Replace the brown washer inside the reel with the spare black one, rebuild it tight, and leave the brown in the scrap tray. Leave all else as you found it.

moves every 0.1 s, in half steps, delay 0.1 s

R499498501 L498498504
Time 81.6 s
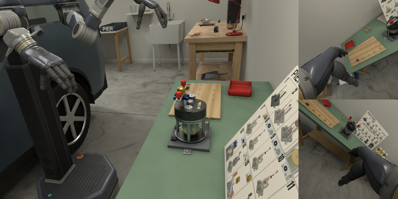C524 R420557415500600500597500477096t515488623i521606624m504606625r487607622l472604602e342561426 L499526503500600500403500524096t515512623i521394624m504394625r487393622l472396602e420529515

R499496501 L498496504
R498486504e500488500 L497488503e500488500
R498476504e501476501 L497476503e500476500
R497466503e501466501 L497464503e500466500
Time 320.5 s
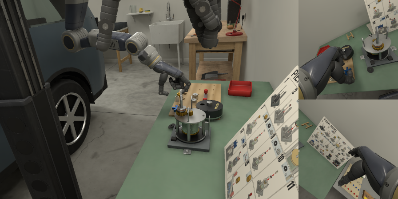C524 R500509314500600500600500492096t515488623i521606624m504606625r487607622l472604602e421513311 L516583437507598483400508502026t516482606i516425607m506456574r490460567l479461560e418531487

L485520481492462497500i500500501m500501500r500500499l500500499
L485522484490462495500t500498500i500502500m500500499r500500499l500500499
L487522482492462494500t500501500i500501500m500500501r500500501l500500501
L487522482492464494500t500499500i500503499m500500499r500500499l500500499
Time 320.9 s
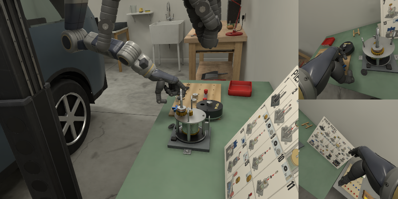C524 R500509314500600500600500492096t515488623i521606624m504606625r487607622l472604602e421513311 L513588432515597480404510474024t516480606i516426608m506457574r490460565l479461559e418532485

L487524482492464494500t500501500i500501500m500500501r500500501l500500501
L487526482492462494500t500499500i500502500m500500499r500500499l500500499
L487526482493462493500t501499500i500499500m500500501r500500501l500500501
L487528482495464491500
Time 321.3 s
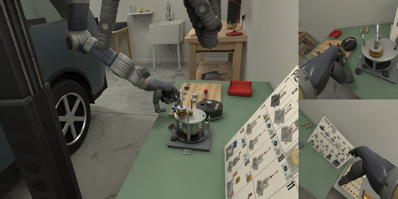C524 R500509314500600500600500492096t515488623i521606624m504606625r487607622l472604602e421513311 L511593428525595481415512448023t516480606i517428608m506457574r490460565l479461559e424534482

L488530484496464493500
L489532488495466494500
L492530491495470494500
L494522497497478497500
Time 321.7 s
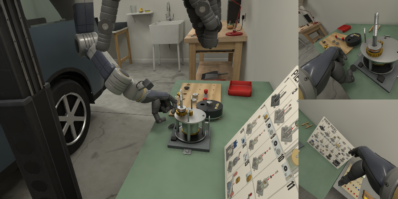C524 R500509314500600500600500492096t515488623i521606624m504606625r487607622l472604602e421513311 L509600424535592485433514427022t517479606i517427607m506457574r490460566l478461560e434536477

L497512500499488499500
hold
L497500503
L497498503500500500500
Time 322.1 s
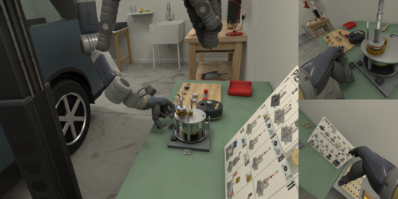C524 R500509314500600500600500492096t515488623i521606624m504606625r487607622l472604602e421513311 L509603424539591488442515420022t517479606i517427607m506457574r490460566l478461560e439536473

hold
L500502500
L503508500
L504512502
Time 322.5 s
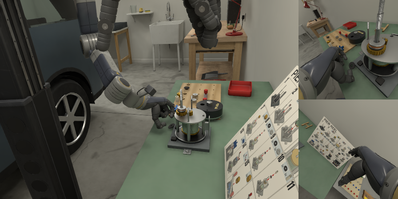C524 R500509314500600500600500492096t515488623i521606624m504606625r487607622l472604602e421513311 L509603424539591489442515420022t517479606i517427607m506457574r490460566l478461560e439536473

L506514500
L506516500
L504516499
L503512500
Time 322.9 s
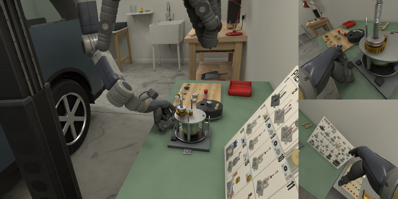C524 R500509314500600500600500492096t515488623i521606624m504606625r487607622l472604602e421513311 L511607423539591489442515420022t517479606i517427607m506457574r490460566l478461560e441536472

hold
hold
Lt500499500i500501500
Lt500495500i500505500
hold
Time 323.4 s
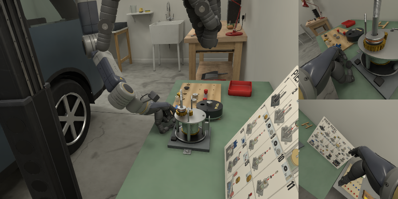C524 R500509314500600500600500492096t515488623i521606624m504606625r487607622l472604602e421513311 L511608423539591488442514420021t517478606i517427607m506457574r490460566l478461560e442536471

Li500505500
Li500505500
Li500505500
Lt500498500i500505500
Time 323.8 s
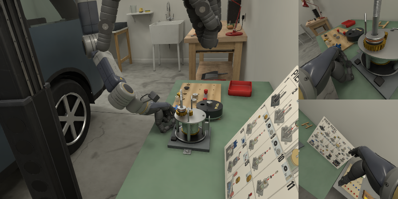C524 R500509314500600500600500492096t515488623i521606624m504606625r487607622l472604602e421513311 L511608423539591488442515420014t517474606i517434608m506457574r490460566l478461560e442536471

Lt501497500i501505500
Lt500499499i500501499
Lt500498499i500502498m500500497r500500497l500500498
Ll501500497
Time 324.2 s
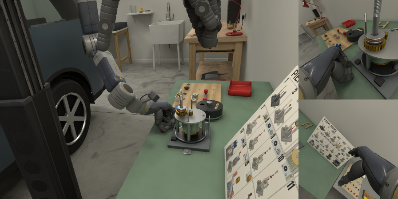C524 R500509314500600500600500492096t515488623i521606624m504606625r487607622l472604602e421513311 L511608423539591488442515420012t517474606i518436608m506457574r490460566l478461560e442536471

Lt500497499i501504499m500500497r500500497
Li501503500m500500497r500500497l501500498
Lm500500497r500499498l500499498
Lt500499499i500503499
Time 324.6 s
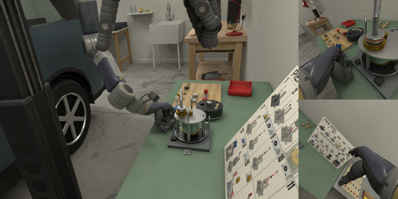C524 R500509314500600500600500492096t515488623i521606624m504606625r487607622l472604602e421513311 L511608423539591488442515420011t518472606i518436608m506457570r490460562l479461556e442536471

Lr500499499
L496492504
L491480505
L496468517501506504500
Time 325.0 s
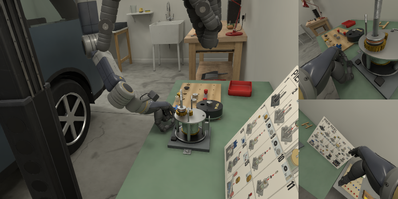C524 R500509314500600500600500492096t515488623i521606624m504606625r487607622l472604602e421513311 L511607423539591488442515420011t518472606i518436608m506457568r490459561l479460555e441536472

L508460536504516510500
L518462556505522514500
L526468568506526516500
L528476572509530516500
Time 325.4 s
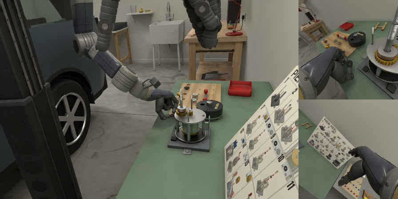C524 R500509314500600500600500492096t515488623i521606624m504606625r487607622l472604602e421513311 L513599432529595487431511428011t518472606i518436608m506457568r490459561l479460555e431536477

L528482572510530518500
L528486572513530518500
L528490572513532515500
L528496572513532515500
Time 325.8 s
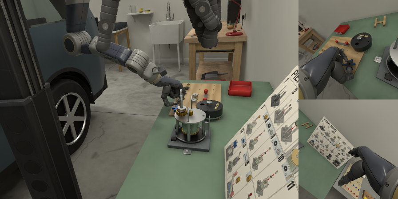C524 R500509314500600500600500492096t515488623i521606624m504606625r487607622l472604602e421513311 L519596448513599490416506446011t518472606i518436608m506457568r490459561l479460555e422534478

L526502574513530515500i501504499
L522512563514526512500t500498499m500499499r499499499l500500499
L516524545511522509500
L507526526508514506500m500500498r500499499
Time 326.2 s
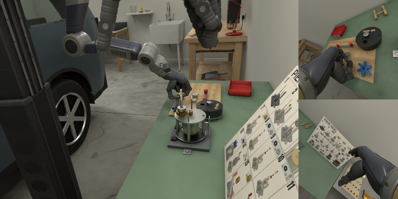C524 R500509314500600500600500492096t515488623i521606624m504606625r487607622l472604602e421513311 L524598462502600498406501465011t518472606i518436608m506456568r490459560l479460555e423534476

L501520510t499499499m500500499
L497514503i500503498
Lm500500501
hold
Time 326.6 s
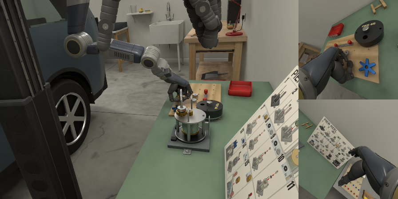C524 R500509314500600500600500492096t515488623i521606624m504606625r487607622l472604602e421513311 L525602464500600500405500469011t517472606i518436608m506456567r490458560l478460554e424535475

Lr500501501
hold
L498502504
L498504507
L498510507
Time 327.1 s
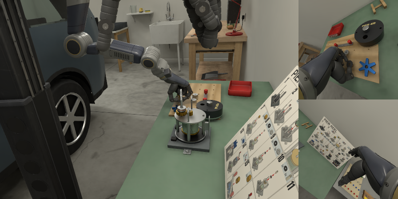C524 R500509314500600500600500492096t515488623i521606624m504606625r487607622l472604602e421513311 L525602464500600500405500469011t517472606i518436608m506456568r490459561l478460554e424535475

L497514503
L499512501
hold
hold
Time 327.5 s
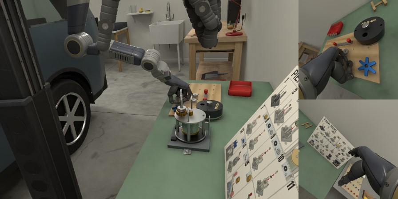C524 R500509314500600500600500492096t515488623i521606624m504606625r487607622l472604602e421513311 L525605465500600500405500469011t517472606i518436608m506456568r490459561l478460554e425535474

Ll500500501
Li500501500
Lt500501500i500499500l500500499
L499498501t500502500i500498500l500500499
L499488501t500504501i500497500
L499476501t500503500i500495500m500500503r500500502l500500502
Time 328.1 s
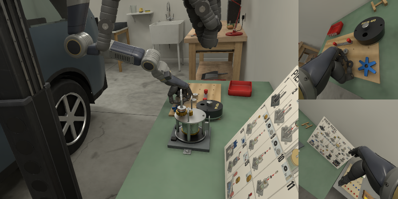C524 R500509314500600500600500492096t515488623i521606624m504606625r487607622l472604602e421513311 L525604465500600500405500469013t517473606i518435608m506456568r490459561l478460554e425535475

L497462503m500500505l501502503
L497456503m500500505r500500503
L499462501l501501503
L499476501m500500502r500500502
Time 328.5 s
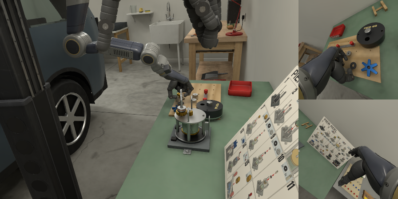C524 R500509314500600500600500492096t515488623i521606624m504606625r487607622l472604602e421513311 L525597465500600500405500469017t517476606i518430608m506456572r490459563l479461557e423534475

L499488501r500500502
Ll500500501
hold
hold
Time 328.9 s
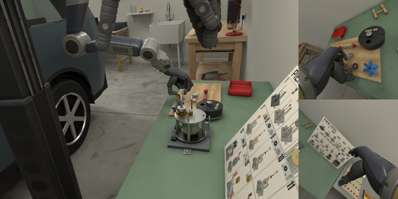C524 R500509314500600500600500492096t515488623i521606624m504606625r487607622l472604602e421513311 L525594465500600500405500469018t517476606i518430608m506456574r490459565l479461559e423534475

Lt500501501i499499502m500500501
Lt501506509i499492511m499499512
Lt500518517i501478517m498487534
Lt500529515i505470513m499457547
Lt498529507i505477505m501443537
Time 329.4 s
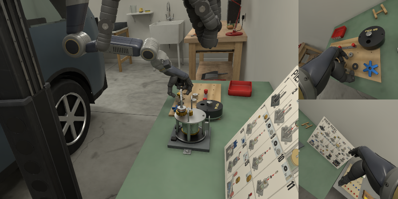C524 R500509314500600500600500492096t515488623i521606624m504606625r487607622l472604602e421513311 L525594465500600500405500469053t518493623i518407625m504443609r490459565l479461559e423534475

Lt499518501i505490500m502453516
Lt498508499i503495499m502474502
Lt499503499
hold
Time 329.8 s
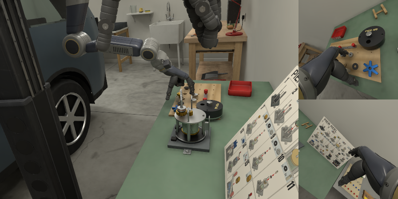C524 R500509314500600500600500492096t515488623i521606624m504606625r487607622l472604602e421513311 L525594465500600500405500469096t516511623i523395625m506396626r490459565l479461559e423534475

hold
Le502500511
hold
Le505498520
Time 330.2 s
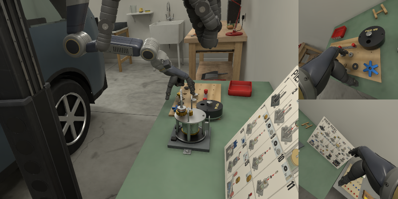C524 R500509314500600500600500492096t515488623i521606624m504606625r487607622l472604602e421513311 L525594465500600500405500470096t516512623i523394624m507394626r490459565l479461559e423534476

Le506498524
Le506498522
Le506498522
Le507498523
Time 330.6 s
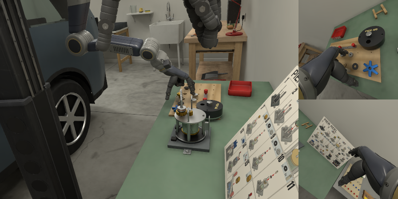C524 R500509314500600500600500492096t515488623i521606624m504606625r487607622l472604602e421513311 L525594465500600500405500469096t515512623i523394624m507394626r490459565l479461559e424534480

Le507498523
Le509498525
Le511496527
Le513494529
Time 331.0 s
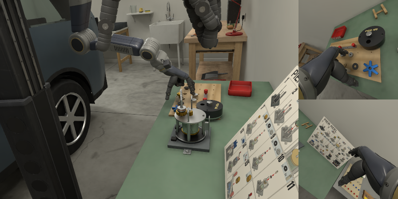C524 R500509314500600500600500492096t515488623i521606624m504606625r487607622l472604602e421513311 L525594465500600500405500469096t515512623i523394624m507394626r490459565l479461559e426533486

Le515494532
Le517492536
Le521490538
Le523488541
